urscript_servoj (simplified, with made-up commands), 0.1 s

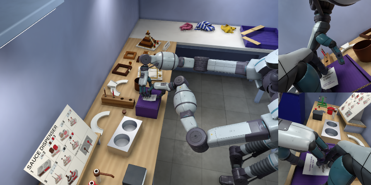R joints 96 30 -53 55 91 -92 -43, 858 -222 136, -31 -3 -95, 35 92 -15, 64, tips 21 16 153, 30 101 154, 6 99 154. L joints 90 10 -75 94 7 -86 75, 809 -185 133, 37 0 -93, -93 -1 -37, 42, tips 22 -23 152, 30 -86 155, 6 -86 154. Torso joints 450. Base. Camera 684 1038 1234, 15 -74 -66, -98 -19 -1
right: servoj([1.6678, 0.5228, -0.9308, 0.9604, 1.5948, -1.6003, -0.7430])
right: rq_move(118)
right: set_thumb([0.021, 0.016, 0.153])
right: set_index([0.030, 0.101, 0.154])
right: set_middle([0.006, 0.099, 0.154])
left: servoj([1.5713, 0.1686, -1.3167, 1.6409, 0.1270, -1.5047, 1.3175])
left: rq_move(164)
left: set_thumb([0.022, -0.023, 0.152])
left: set_index([0.030, -0.086, 0.155])
left: set_middle([0.006, -0.086, 0.154])
set_torso([0.450])
set_base([0.000, 0.000, 0.0000])

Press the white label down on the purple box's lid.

right: servoj([1.6698, 0.5148, -0.9387, 0.9426, 1.5888, -1.6048, -0.7460])
right: rq_move(109)
right: set_thumb([0.021, 0.015, 0.153])
right: set_middle([0.004, 0.108, 0.156])
left: servoj([1.5721, 0.1660, -1.3046, 1.6394, 0.1635, -1.5142, 1.2979])
left: rq_move(151)
left: set_thumb([0.021, -0.017, 0.152])
left: set_middle([0.006, -0.087, 0.155])
set_base([0.000, 0.000, 0.0002])
